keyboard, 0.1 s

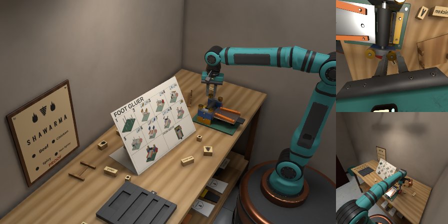R 249 997 1566, 0 100 0, -98 1 19, 25. Base. Camera 1110, 1 58 81, 100 -2 0

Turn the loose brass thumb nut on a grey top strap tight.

> w1 e3 x10
